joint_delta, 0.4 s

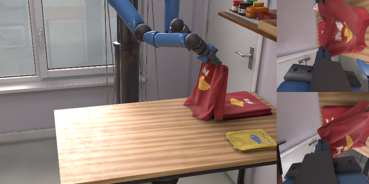R joints -22 42 57 48 -81 24, 617 182 313, -3 78 -63, -4 -63 -78, 6. L joints -26 -1 126 -47 -106 -26, 458 209 313, 43 57 -70, -33 -62 -71, 6. Torso joints 841. Base. Camera 2122 -1032 944, -82 41 -39, 44 90 1

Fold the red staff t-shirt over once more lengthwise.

R500526452509477464499 L506506494508505503498 B500500500
